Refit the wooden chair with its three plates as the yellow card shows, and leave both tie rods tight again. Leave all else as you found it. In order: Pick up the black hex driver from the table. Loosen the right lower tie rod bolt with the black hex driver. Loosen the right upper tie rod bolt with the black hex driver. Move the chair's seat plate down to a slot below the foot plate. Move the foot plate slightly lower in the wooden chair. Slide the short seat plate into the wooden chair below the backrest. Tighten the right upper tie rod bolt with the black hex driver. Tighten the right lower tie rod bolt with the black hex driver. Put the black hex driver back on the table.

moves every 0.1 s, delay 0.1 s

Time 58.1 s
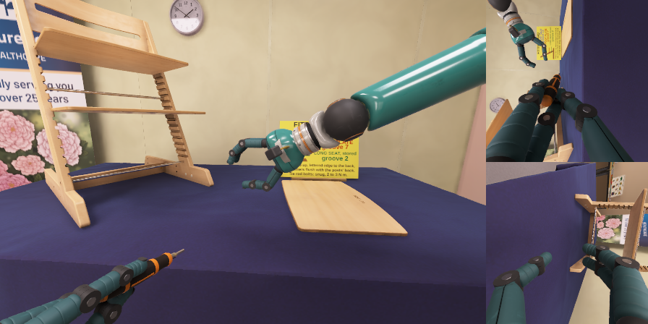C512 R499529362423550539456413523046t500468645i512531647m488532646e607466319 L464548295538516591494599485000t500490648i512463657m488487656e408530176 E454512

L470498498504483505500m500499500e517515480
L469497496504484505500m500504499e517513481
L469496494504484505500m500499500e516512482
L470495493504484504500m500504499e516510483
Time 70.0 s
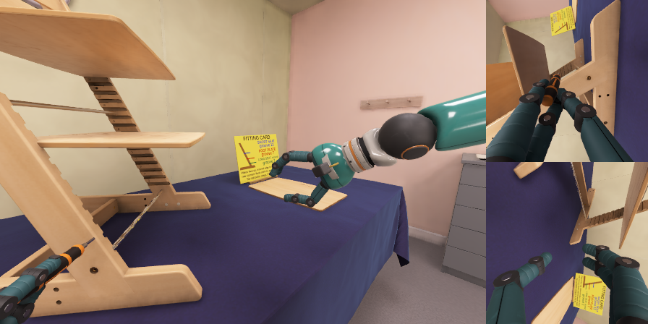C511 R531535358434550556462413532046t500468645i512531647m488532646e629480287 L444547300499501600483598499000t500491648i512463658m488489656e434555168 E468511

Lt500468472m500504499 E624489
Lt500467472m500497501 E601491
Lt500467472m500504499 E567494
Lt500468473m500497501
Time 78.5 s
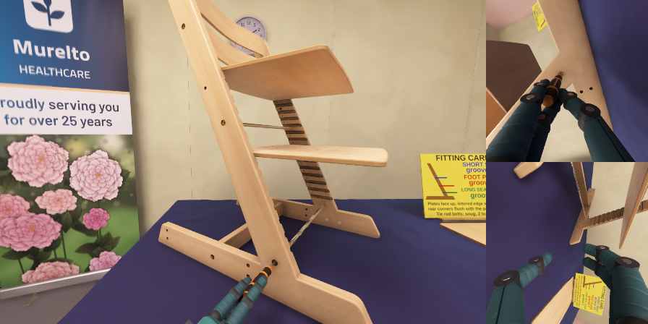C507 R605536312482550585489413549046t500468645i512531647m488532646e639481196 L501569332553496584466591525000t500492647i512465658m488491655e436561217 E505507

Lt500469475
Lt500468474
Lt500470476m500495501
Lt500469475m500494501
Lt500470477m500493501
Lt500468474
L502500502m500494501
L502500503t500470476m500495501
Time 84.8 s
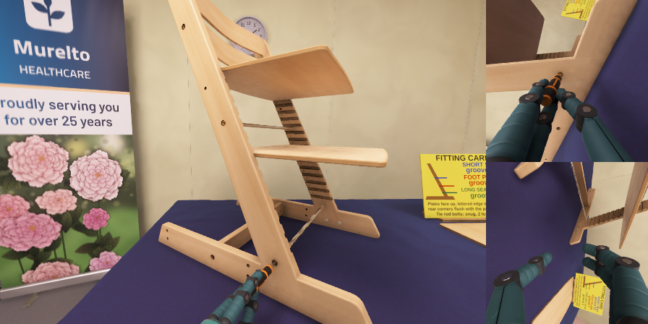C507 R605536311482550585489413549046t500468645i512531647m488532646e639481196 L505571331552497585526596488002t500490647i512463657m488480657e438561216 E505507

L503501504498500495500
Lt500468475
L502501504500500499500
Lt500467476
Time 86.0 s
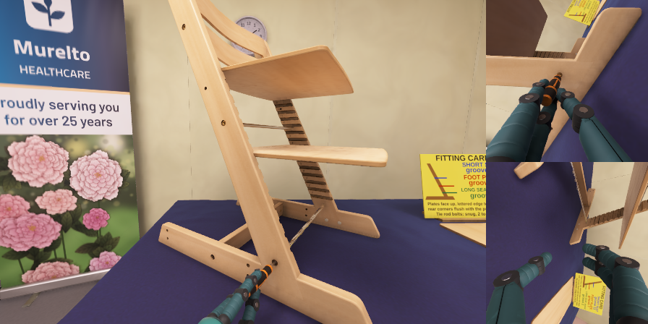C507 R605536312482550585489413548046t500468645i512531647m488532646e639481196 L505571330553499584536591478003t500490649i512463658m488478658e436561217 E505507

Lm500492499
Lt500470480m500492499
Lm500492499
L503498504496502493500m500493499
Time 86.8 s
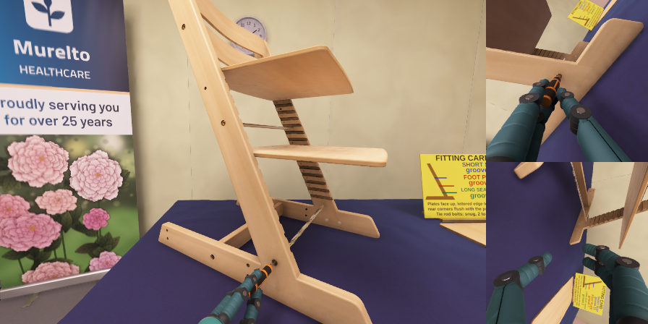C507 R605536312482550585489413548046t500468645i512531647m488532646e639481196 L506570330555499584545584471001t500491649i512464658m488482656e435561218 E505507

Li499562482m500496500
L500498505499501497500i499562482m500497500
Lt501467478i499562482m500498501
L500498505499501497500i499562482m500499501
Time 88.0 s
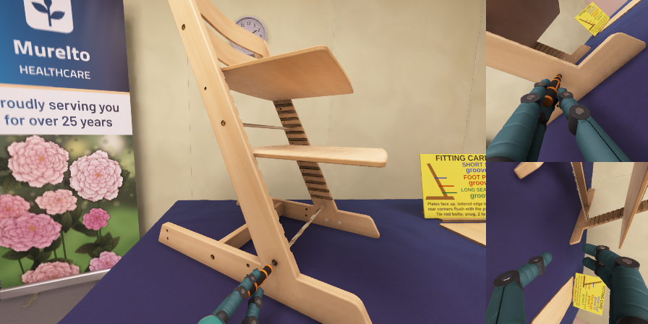C507 R605536312482550585489413548046t500468645i512531647m488532646e639481196 L507569329555500584557573463001t500491650i512465658m488482657e435561217 E505507

L501499505498501495500t501461473i499560482m500509499
L502498504496501492500t501462474i499560482
L502498504494500488500t501461472i499560482m500511498
L503498504493500486500t501461472i499560482m500512498
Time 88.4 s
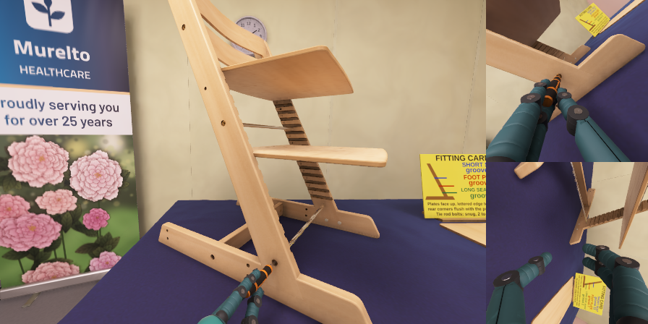C507 R605536312482550585489413548046t500468645i512531647m488532646e639481196 L507569329555501584559571461001t500491649i512465658m488481657e435561217 E505507

L502498504493501486500t501459471i499560482m500514497
L502498504494501489500t501459470i499561482m500516497
Lt501458469i499562482m500517497
Lt501458469i499562482m500517497
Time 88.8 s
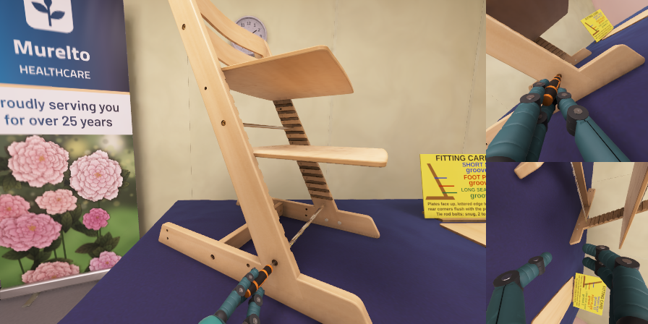C507 R605536312482550585489413549046t500468645i512531647m488532646e639481196 L507569329555500584567560456000t500491649i512464658m488484657e435561217 E505507

Lt501457468i499562482m500512497
Lt501457467i499562482m500510498
L502498504497499495500t501456466i499562482m500506499
L503496503494498492500t500457465i500563482m500504499
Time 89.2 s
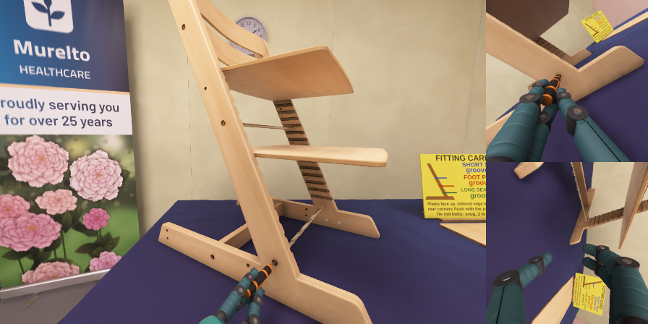C507 R605536312482550585489413549046t500468645i512531647m488532646e639481196 L508569329555500584567559455000t500490649i512463658m488486657e435561217 E505507

L503496503494498491500t500456464m500504499
L502496503495499491500
L502496504496500493500t500455462m500506499
Lt500456462m500508499
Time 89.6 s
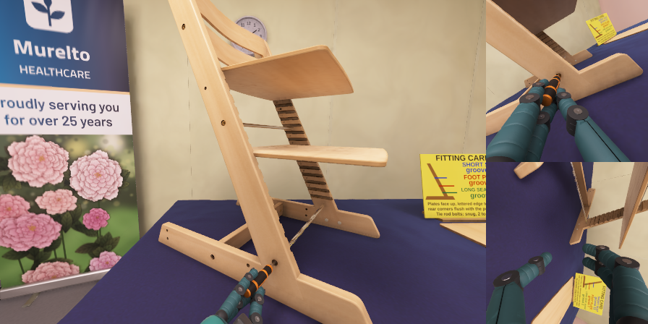C507 R605536312482550585489413549046t500468645i512531647m488532646e639481196 L508568328554502584574548452000t500489649i512463658m488485657e437561216 E505507

L501497504500500497500t500455460m500509498
Lm500509499
Lt500454457
L501497504499500496500m500509498
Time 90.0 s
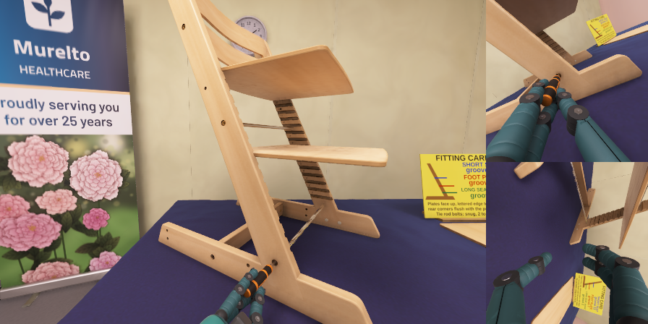C507 R605536312482550585489413549046t500468645i512531647m488532646e639481196 L508568328554502584574547452000t500489649i512463658m488485657e437561216 E505507

L502497504497499493500t500454456
L503496503495499491500m500510498
L503496503494499489500t500454455m500511498
L502496504495499489500t500454454m500512497
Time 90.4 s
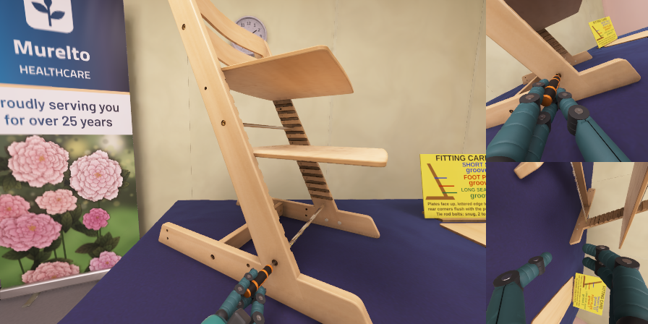C507 R605536312482550585489413549046t500468645i512531647m488532646e639481196 L508568328553503585577540450000t500489649i512463658m488485657e438561215 E505507

L502496504496500492500t500454455m500512497
L501497504498500494500t500454453
Lm500512497
Lm500513496
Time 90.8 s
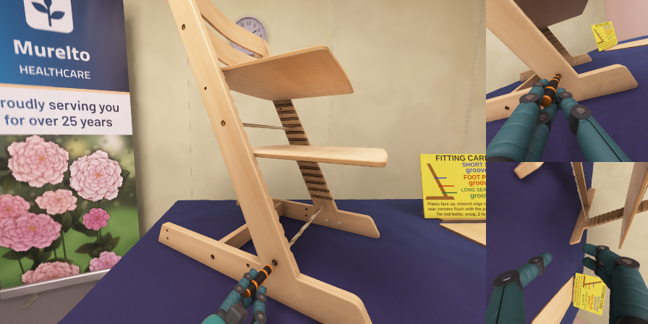C507 R605536312482550585489413549046t500468645i512531647m488532646e639481196 L509567328553502585579533449000t500490649i512463658m488487656e438561215 E505507

Lt500454452m500514496
L501498504497499494500m500514496
L502498504494498490500m500514496
L502497504493499489500t500454451m500515496
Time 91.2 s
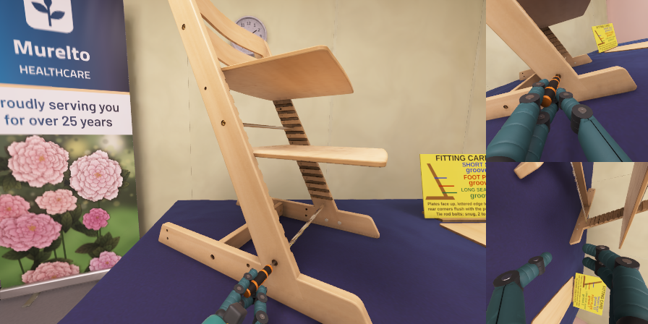C507 R605536312482550585489413549046t500468645i512531647m488532646e639481196 L509567328553502585581529449000t500490649i512463658m488488656e439561215 E505507

L501497504494499490500t500455452
L501498504496499492500
Lm500516495
Lt500457453m500514496
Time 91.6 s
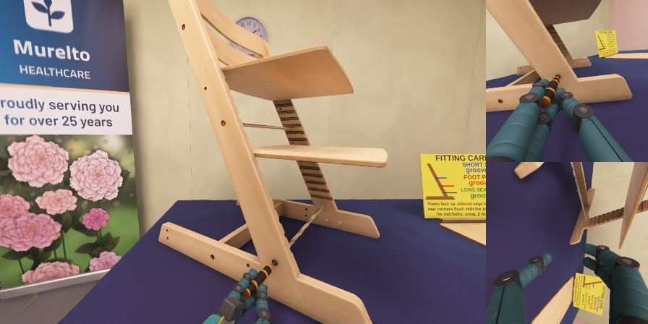C507 R605536312482550585489413549046t500468645i512531647m488532646e639481196 L509566328553502585583518448000t500489648i512463658m488490656e440561214 E505507

hold
Lt500455450
Lt500457455
Lt500457456e496500506
Lt500458457
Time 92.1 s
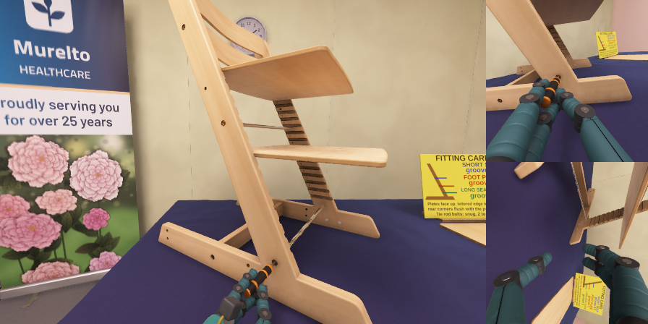C507 R605536312482550585489413549046t500468645i512531647m488532646e639481196 L509566328553502585584517448000t500489648i512464658m488490656e440561214 E505507

Lt500458458
Lt500459459m500514495
Le495499507
Lt500459460
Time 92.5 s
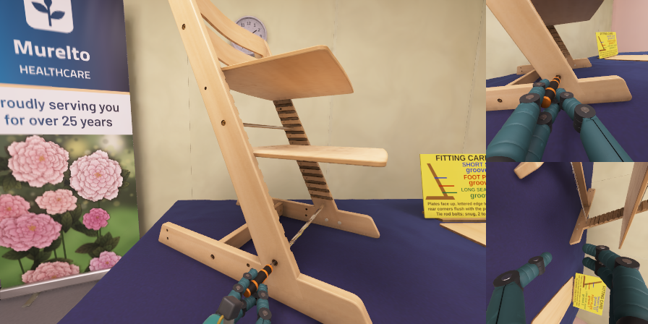C507 R605536312482550585489413549046t500468645i512531647m488532646e639481196 L509566328553501585584517448000t500489648i512464658m488491656e439561215 E505507

Lt500460461m500513496
Lt500460462e493499508
Lt500461463
Lt500461464e491499510
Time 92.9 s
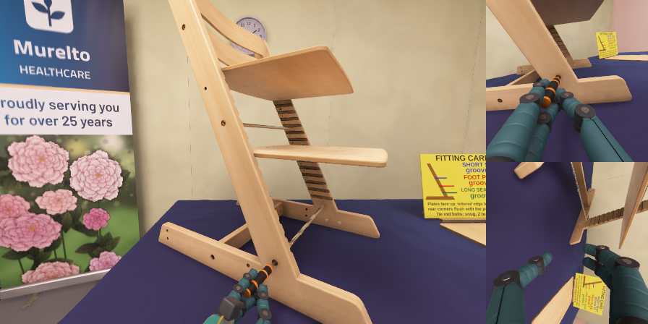C507 R605536312482550585489413549046t500468645i512531647m488532646e639481196 L509566328553501585584517448000t500490648i512464658m488491655e437561216 E505507

Lt500462465
Le488497513
L500501505t500463466e483496517
Lt500463467m500512496e480494521
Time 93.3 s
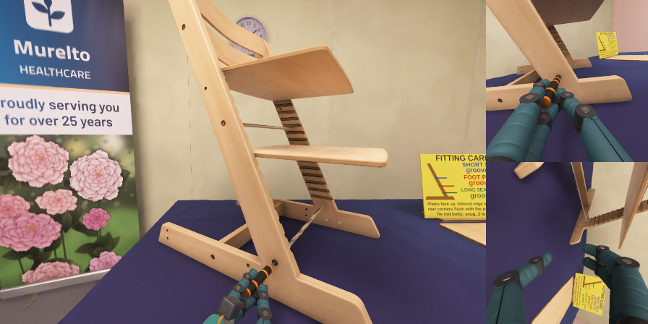C507 R605536312482550585489413548046t500468645i512531647m488532646e639481196 L509566328553501585584517448000t500490648i512464658m488491655e433561219 E505507

Lt500464467e477492526
L500500505t500464468e474489531
L499500505t500465469e481490526
hold
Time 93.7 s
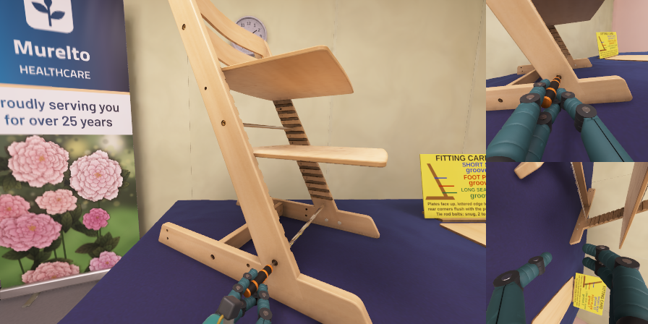C507 R605536312482550585489413549046t500468645i512531647m488532646e639481196 L509566328553502585584516448000t500491648i512465658m488492655e423557228 E505507

hold
Lm500510497
hold
Lm500509497
L501499504496500497500e503501500
L502498504493499493500t500464470m500509497e506502496
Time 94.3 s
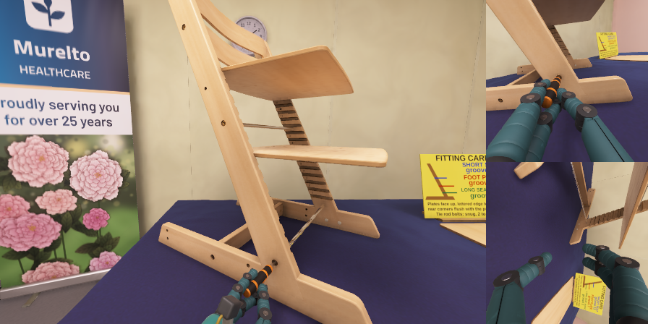C507 R605536312482550585489413549046t500468645i512531647m488532646e639481196 L509566328553502585584516448000t500491648i512466658m488492655e421556231 E505507

L502498504492500491500e508503494
L501498504493500491500m500508497e508503494
L501499504495500494500e504501499
Lt500465470m500508498
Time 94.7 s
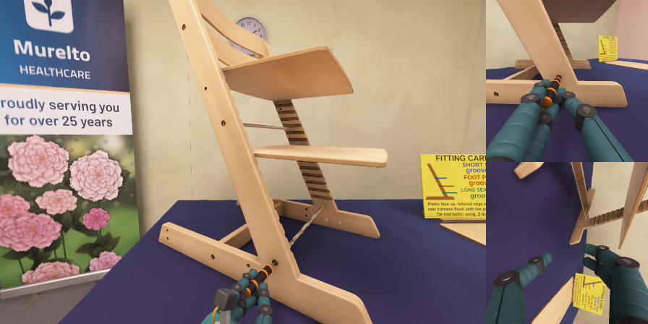C507 R605536312482550585489413549046t500468645i512531647m488532646e639481196 L510565328552503585585504448000t500491648i512466658m488492655e425558226 E505507

hold
Lm500507498
L501500504
L501499504495501496500m500507498e497498507
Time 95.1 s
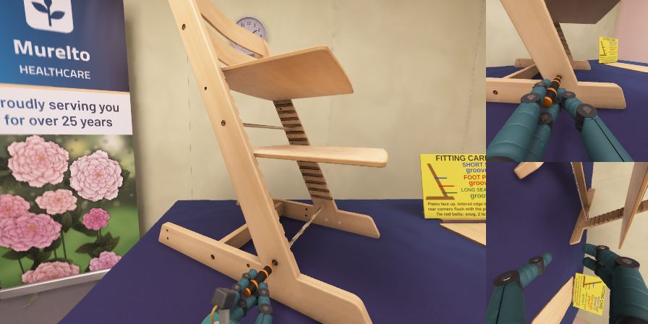C507 R605536312482550585489413549046t500468645i512531647m488532646e639481196 L510565328552503585585502448000t500491648i512466658m488492656e426559226 E505507

L501498504492501492500e498498506
L501497504491500490500e500499504
L501498504491500490500e501500503
Lm500506498e498499506
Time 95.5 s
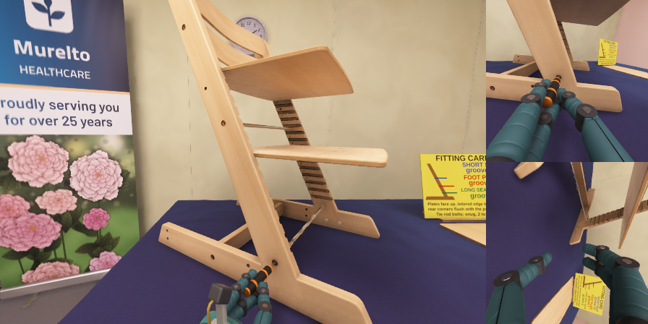C507 R605536312482550585489413548046t500468645i512531647m488532646e639481196 L509564328553504585585493448000t500491648i512466658m488491656e426559224 E505507

L501499504
L501499504495501496500m500506498
Lt500465471m500505498
hold
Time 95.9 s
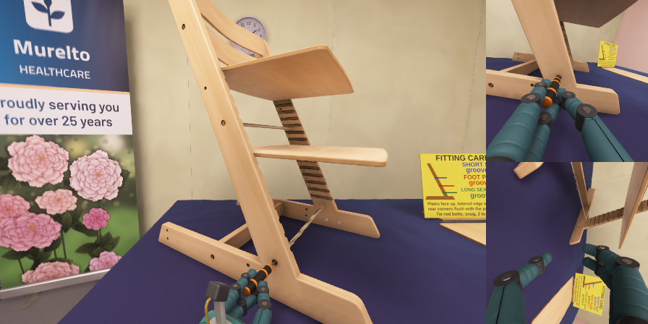C507 R605536312482550585489413548046t500468645i512531647m488532646e639481196 L509564328553504585585490448000t500491648i512466658m488492655e427559223 E505507

Lt500466471
L501499504492501493500m500504499e496498508
L501498504490501489500e498498506
L501497504489501487500e497498507
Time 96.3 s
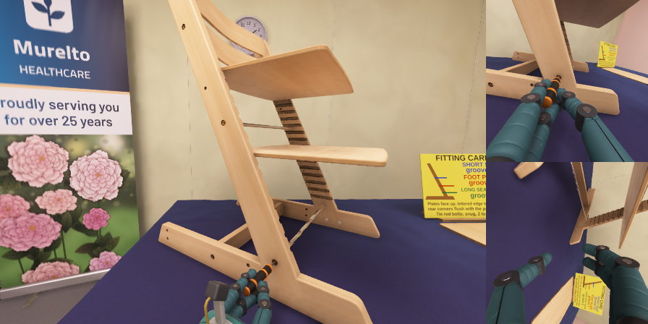C507 R605536312482550585489413548046t500468645i512531647m488532646e639481196 L509564328553504585585488448000t500491648i512466658m488492655e428560222 E505507

L501497504488501487500m500504499e495498508
L501498504490501490500e493498510
L501497504
Lm500504499
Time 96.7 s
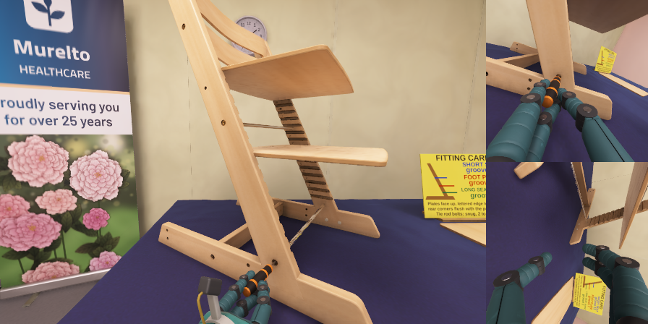C507 R605536312482550585489413549046t500468645i512531647m488532646e639481196 L509563328554505584582473450000t500491648i512465658m488491655e429560221 E505507

Lt500466471
hold
L502498504496500495500t500466472
L502497504493499492500m500503499e504499502
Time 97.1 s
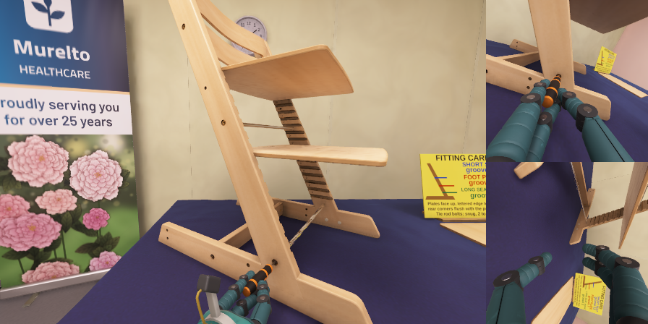C507 R605536312482550585489413548046t500468645i512531647m488532646e639481196 L509563328554506584582471450000t500492648i512465658m488491656e428560222 E505507

L501497504492500490500e503500502
L500497505493500490500e501500503
L501498505495500493500t500466472m500503499e501500504
L501498504e500499504
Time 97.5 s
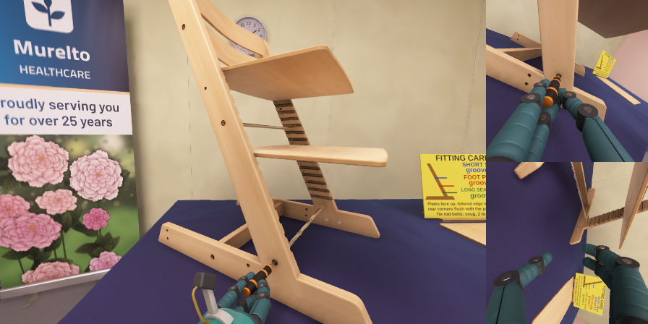C507 R605536311482550585489413549046t500468645i512531647m488532646e639481196 L509562328554507584578458454000t500492648i512465658m488490656e430560221 E505507

Lm500504499e499499505
hold
Lt500467473
L501498505496500495500e503499502
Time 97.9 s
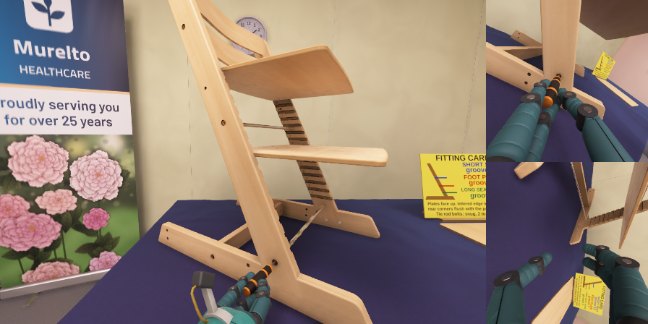C507 R605536312482550585489413549046t500468645i512531647m488532646e639481196 L509562328553507584578457454000t500492648i512465658m488490656e430560221 E505507

L501498505493499491500e506500500
L501497505492499489500e503500502
L500497505493500489500e500500504
L500497505495501492500m500505498e500499504
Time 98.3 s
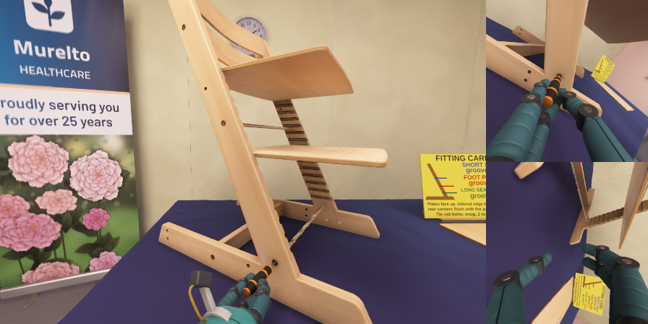C507 R605536311482550585489413549046t500468645i512531647m488532646e639481196 L509562328553508584574448458000t500492648i512465658m488490656e432560220 E505507

Lt500467473e500499505
L501498504497500497500
Lt500464476m500506498
hold
